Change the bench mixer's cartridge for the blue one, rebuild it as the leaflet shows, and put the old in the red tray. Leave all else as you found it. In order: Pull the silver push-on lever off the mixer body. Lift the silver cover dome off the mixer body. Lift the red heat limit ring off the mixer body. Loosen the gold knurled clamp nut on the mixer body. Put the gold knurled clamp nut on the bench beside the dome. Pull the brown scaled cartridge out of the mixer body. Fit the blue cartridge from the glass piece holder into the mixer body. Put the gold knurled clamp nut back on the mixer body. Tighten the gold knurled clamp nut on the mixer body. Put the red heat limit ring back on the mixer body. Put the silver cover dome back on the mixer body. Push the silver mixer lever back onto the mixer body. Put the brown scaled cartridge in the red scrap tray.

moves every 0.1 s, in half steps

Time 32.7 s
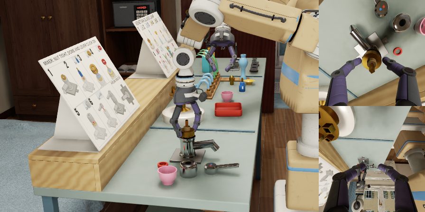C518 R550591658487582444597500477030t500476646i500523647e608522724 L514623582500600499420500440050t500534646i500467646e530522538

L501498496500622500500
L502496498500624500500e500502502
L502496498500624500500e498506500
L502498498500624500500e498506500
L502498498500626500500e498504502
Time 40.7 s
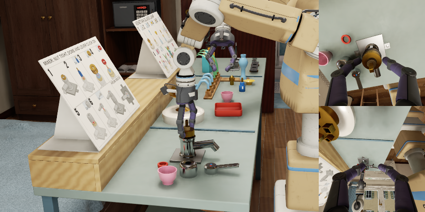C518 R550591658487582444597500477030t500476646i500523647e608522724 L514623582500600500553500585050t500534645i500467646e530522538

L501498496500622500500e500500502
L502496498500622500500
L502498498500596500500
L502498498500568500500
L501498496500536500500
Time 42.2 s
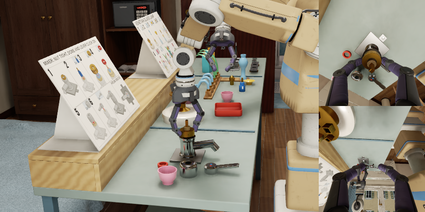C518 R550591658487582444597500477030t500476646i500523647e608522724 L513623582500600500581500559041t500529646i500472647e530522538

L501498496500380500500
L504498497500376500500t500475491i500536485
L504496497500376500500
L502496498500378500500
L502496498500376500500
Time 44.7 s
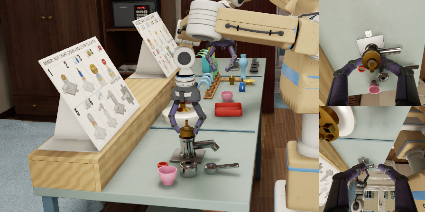C518 R550591658487582444597500477030t500476646i500523647e608523724 L513622582500600500594500465040t500528645i500472646e527532534

L503498495500486500500
hold
hold
L501496496500504500500t500482494i500528490
L501498496500510500500t500494499i500510498
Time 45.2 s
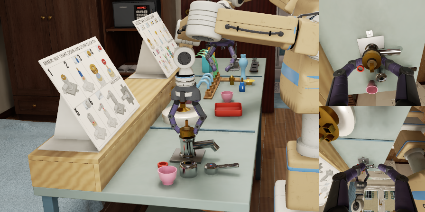C518 R550591658487582444597500477030t500476646i500523647e608523724 L513622582500600500594500466040t500529645i500472646e527533534

L503498495500532500500t500501500i500499500
L503498495500558500500t500503500i500497500
L502498498500588500500t500504500i500496500e506478509
L502498500500610500500i500498500
L504496499500622500500t500501500
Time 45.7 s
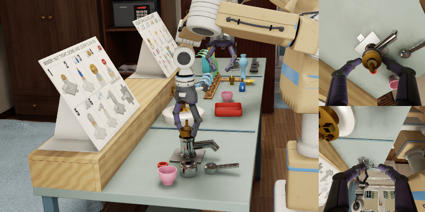C518 R550591658487582444597500477030t500476646i500523647e608522724 L513623582500600500550500413049t500533646i500468647e528529535

L504496497500624500500i500499500
L501498496500622500500t500501500e509478515
L501498496500626500500
L502498498500626500500i500499500
L502496498500622500500
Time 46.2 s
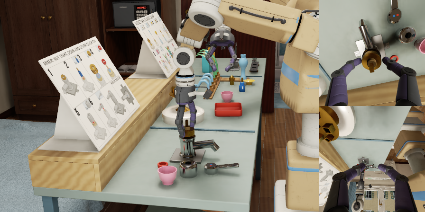C518 R550591658487582444597500477030t500476646i500523647e608522724 L513623582500600500444500417050t500534646i500467647e530523537

L502496498500624500500e506490511
L504498497500622500500e501500506
L502498498500622500500e498506502
L501498496500624500500
L502498498500622500500e501502504
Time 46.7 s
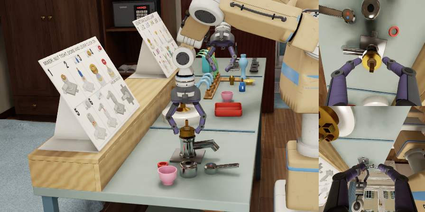C518 R550591658487582444597500477030t500476646i500523647e608522724 L513622582500600500401500512051t500534646i500467647e530521538

L504496497500622500500e498506500
L504498497500626500500e498506500
L502498498500626502500e498504502
L502498498500624502500e500502502
L502496498500622500500e501500504
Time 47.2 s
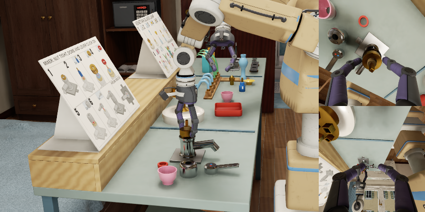C518 R550591658487582444597500477030t500476646i500523647e608522724 L514623582500600500468500595051t500534646i500467647e530522538

L502496498500624500500e498506502
L502498498500622500500
L501500496500624500500e501500504
L502496498500622500500e498506500
L502498498500622500500
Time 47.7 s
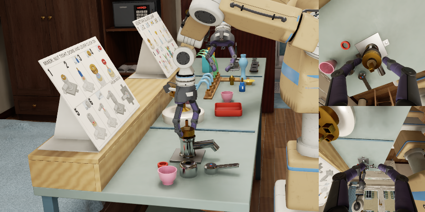C518 R550591658487582444597500477030t500476646i500523647e608522724 L514622582500600500571500571051t500534646i500467647e530522538

L501498496500618500500
L502496498500598500500
L504498497500568500500
L502498498500536500500
hold
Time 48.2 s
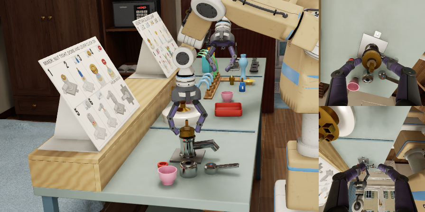C518 R550591658487582444597500477030t500476646i500523647e608522724 L514622582500600500599500513051t500534646i500467647e532519540

hold
hold
L501498496500496500500t500496500i500505500
L502498498500490500500
L502498498500470500500t500496500i500505500
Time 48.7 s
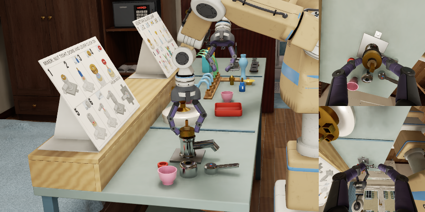C518 R550591658487582444597500477030t500476646i500523647e608522724 L513622582500600500598500519045t500531646i500470647e532519540

L504498497500446500500t500501500i500505500
L504496497502414500500t500492498i500512497
L501496496500390502500t500483495i500525491
L503498495500376500500t500475492i500535485
L504498497500376500500
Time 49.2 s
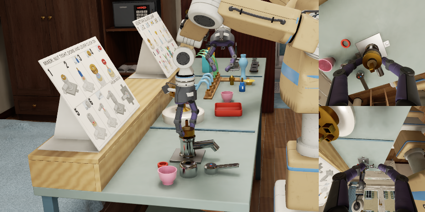C518 R550591658487582444597500477030t500476646i500523647e608522724 L513622582500600500548500587040t500529645i500472646e529523537

L504496497500378500500t500475492i500535486
L504496497500374500500t500476492
L502496498500374500500
L502496498500376500500
L502496498500376500500
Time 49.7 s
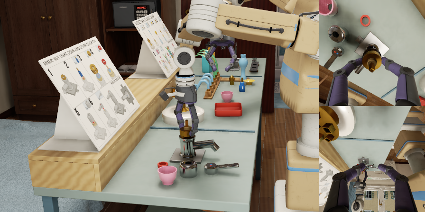C518 R550591658487582444597500477030t500476646i500523647e608522724 L513622582500600500443500582040t500529645i500472646e527530534

L502496498500376500500e499510504
L502496498498374500500e501500508
L502496498498376500500e501498506
L502496498500378500500e501500504
L501496496500376500500e501500504
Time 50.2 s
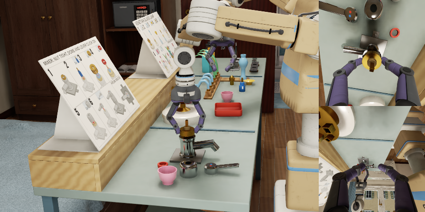C518 R550591658487582444597500477030t500476646i500523647e608522724 L513622582500600500401500485040t500529645i500472646e527531534

L501496496500376500500e501500504
L502498498500378500500e501500504
L502498498500374502500e501498504
L502496498500376500500e500500502
L501496496500376500500e500500502
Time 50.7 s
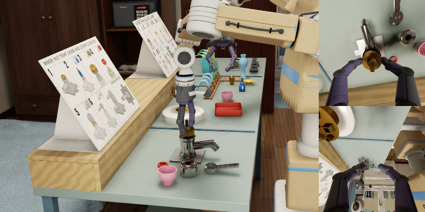C518 R550591658487582444597500477030t500476646i500523647e608522724 L513622582500600500470500405040t500529645i500472646e527531535

L501496496500376500500e500502502
L502494498500378500500e500500500
L501494496500376500500e500500500
L501494496500376502500e500498500
L501492496500380502500
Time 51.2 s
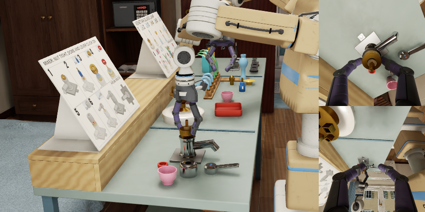C518 R550591658487582444597500477030t500476646i500523647e608522724 L513622582500600500572500430040t500528645i500472646e527531534

L504494497500404500500
L504496497502430500500
L502498498500462500500
hold
hold
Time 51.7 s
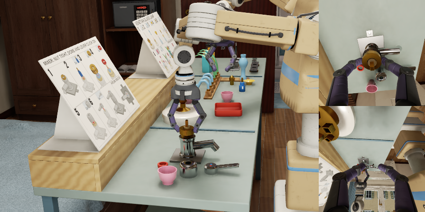C518 R550591658487582444597500477030t500476646i500523647e608522724 L513621582500600500595500467040t500528645i500472646e526534534

hold
L504494497
R502494498 L504488497e502488502
L502474498e506470501
R499494494 L502460498e509462502
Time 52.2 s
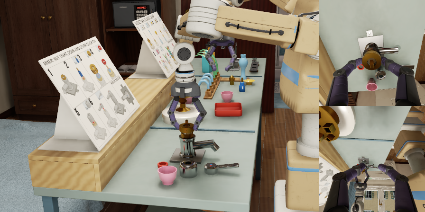C518 R550591658487582444597500477030t500476646i500523647e609522724 L513618582500600500594500467040t500528645i500472646e527531534

R489496476 L502442498e512454500
R477496451 L502432491e515446495
R464494427 L508444468500504500500e513450471
R456492413 L517462440500510500500e508462444
R450494405498500502500 L525486412500518500500e503480418
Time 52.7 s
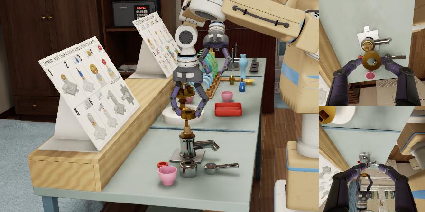C518 R542590642488582445597499477030t500476646i500523647e596519717 L515606574500600500593500463040t500528645i500472646e530518527

R450494405 L526500400500524498500
R450494405498502502500e424490431 L530506395500536498500
R451494407e429490425 L528508397500544498500
R451494407 L530510397498554498500
R451496407 L528514399498562500500
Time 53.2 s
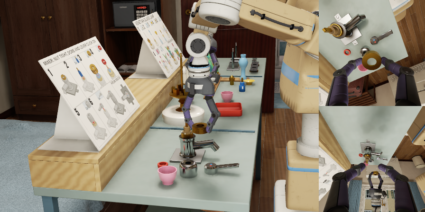C518 R528590618487582444597500477030t500476646i500523647e577516699 L522608547500600500572500430040t500528645i500472646e533518501

R453504409 L526532410498558500500
R455514411 L523556425498550498500
R460532416 L515578450498540498500
R467546421 L508592476500532500500
R476554435 L505592493500522500500
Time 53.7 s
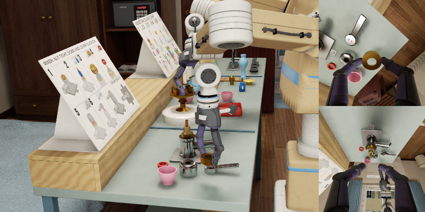C518 R517597595487582444597499477030t500476646i500523647e564522678 L526627533501600500540500408040t500528645i500472646e535529488

R485554452 L504584501498514500500
R492544469 L503564504
R496530480500502502500 L503544504500502502500
R500514490 L504528501
L502518502
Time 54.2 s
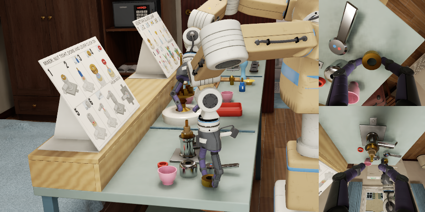C518 R515606588486582444597500476030t500476646i500523647e560530669 L526642533501600500536499407040t500528645i500472646e532540490

L502508502
R503498504 L502500502
hold
hold
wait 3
R505496505
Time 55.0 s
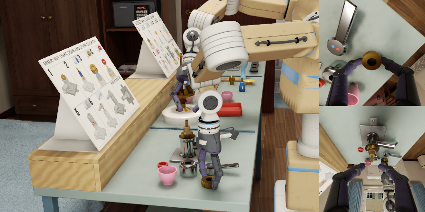C518 R515606588486582444597500476030t500476646i500523647e560530669 L526642533500600500536500407040t500528645i500472646e532541490

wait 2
R503498504
hold
R502498502t500503500i500497500 Lt500480494i500531489
R501508494t500505500i500495500e497504486 Lt500492498i500514497
R499524486 L502496502t500501500i500499500
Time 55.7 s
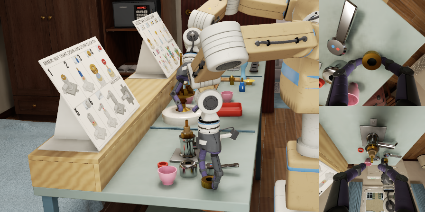C518 R515607588486582444597500476026t500478646i500521647e560530669 L526642533500600500536500407041t500529645i500472646e532541490

R498532478t500505500i500495500 Lt500503500i500497500
R498534476t500504500i500495500 L502494502t500504500i500495500
R499528482t500504500i500495500 L502472502t500505500i500494500
R500518490t500504500i500495500 L502444502i500496500
R502506498t500504500i500495500 L502414502
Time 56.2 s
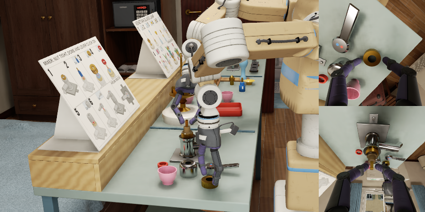C518 R514615583486582444597500476012t500485646i500514647e558536663 L526637533500600500536500407053t500535646i500466647e533538489

Rt500504500i500495500 L502394502
Rt500505500i500495500 L503384504500514500500
R502498502t500505500i500495500 L503384508500532498500e524424498
Rt500503499i500494498 L504390522498564498500e522414518
Rt500516492i500475486 L503392540498596498500e517418536
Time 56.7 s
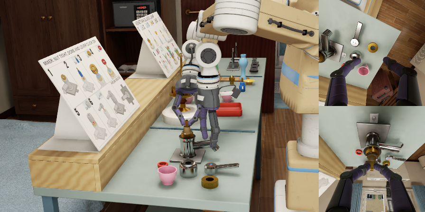C518 R513616583486582444597500476004t500489647i500511648e558536662 L526609535499600501512501401054t500536646i500465647e539519487

R504486501t500527482i500460470 L503406562498614498500e506434554
R502468502t500532478i500455463 L503420583498620498500e497442572
R502456502i500456465 L504442597500620500500e492452589
R503450504i500455464 L505456607500620500500
R511440518 L505468605500620500500
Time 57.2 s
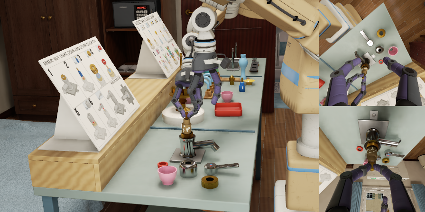C518 R514608583486582444597500476001t500492645i500509646e559531663 L526591556500600500420500440054t500536646i500465647e539504506

R523432538t500530480 L505476595500616500500
R536442563 L505482572500592500500
R546462583 L505486550500564500500e507486548
R550474595e537472593 L503492528502534500500
R552478596
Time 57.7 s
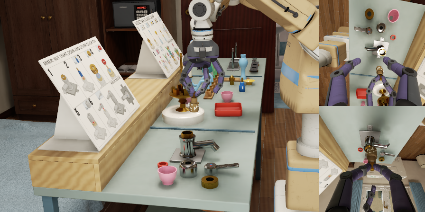C518 R522596600485582444597501476001t500492645i500509646e566521682 L527587573500600499400500508054t500536646i500465647e540500522

R552478596
R552478596
R550478597
R552478596e569488577
R552478596e576490573
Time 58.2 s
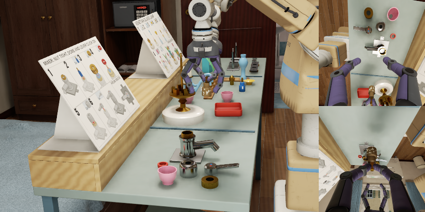C518 R535591625485582444597501476001t500492645i500509646e582518705 L527587573500600500400500508054t500536646i500465647e540500521

R550478595e579496565
R546480585
R540482574
R533486557
R524490540
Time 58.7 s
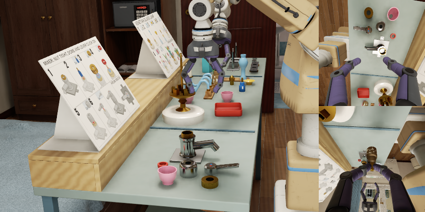C518 R545586646485581444597501476001t500492645i500509646e601518719 L527587573500600500400500508054t500536646i500465647e540501521

R514494520
R505496505
hold
hold
hold
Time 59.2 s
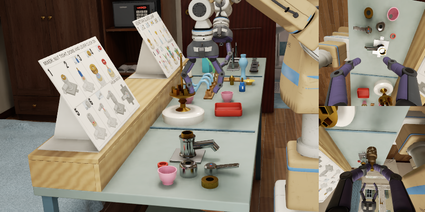C518 R547586649486582444597500476001t500492645i500509646e603519721 L527587573500600500400500508054t500536646i500465647e540501521

hold
hold
R501496494
hold
hold
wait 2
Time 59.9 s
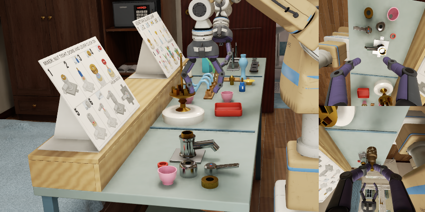C518 R547586649486582444597500476001t500492645i500509646e603518720 L527587573500600500400500508054t500536646i500465647e540501521

B500496500
B500490500
B500483500
B500478500
B500472500
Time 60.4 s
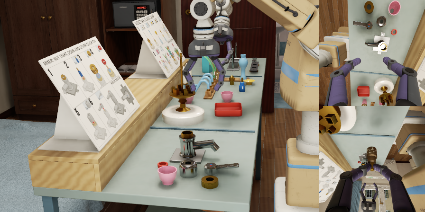C518 R549586656486582444597500476001t500492645i500509646e604518726 L528587580500600500400500508054t500536646i500465647e541501527

B500465500
B500459500
B500454499
B500450499
B500445500
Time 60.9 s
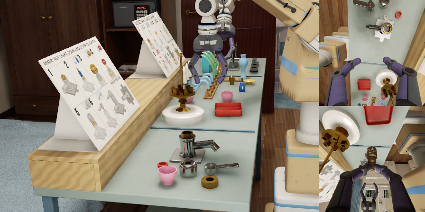C518 R554586678486582444597500476001t500492645i500509646e610518748 L534587603500600500400500508054t500536646i500465647e546501549

B499439500
B499435500
B500432500
B500431499
B499427499
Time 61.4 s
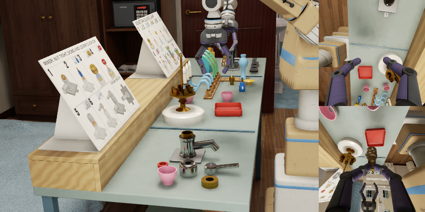C518 R562586712486582444597500476001t500492645i500509646e618518780 L542587637500600500400500508054t500536646i500465647e555501582

B499426500
B500424500
B500424499
B499424499
B499425500
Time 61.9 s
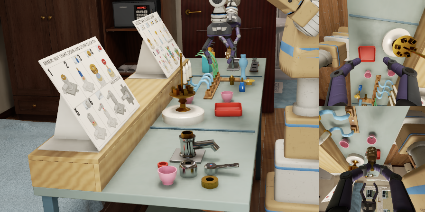C518 R572586751486582444597500476001t500492645i500509646e628519818 L552587675500600500400500509054t500536646i500465647e564501620

B500427500
B500427500
B500429500
B500434499
B499436499
